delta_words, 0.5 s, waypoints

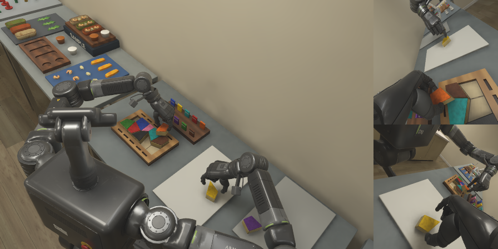R 154 906 543, 0 100 0, -90 0 44, 41, tips 15 8 124, 15 85 126, 6 43 74, -10 40 66, -22 39 60. L -47 895 825, 0 100 0, -89 0 45, 19, tips 15 -22 124, 15 -69 125, 7 -45 63, -10 -42 56, -22 -42 51. Base. Camera 986, 4 73 69, 100 -6 0

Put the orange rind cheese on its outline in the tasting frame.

R right 1 away 1 tipaway 0 open 1t500500500i500500500m500500500r500501499l500500500 L left 122 down 1 away 87 cw 13 close 15t501490498i501509498m500500500r499500500l500500500 B500500500
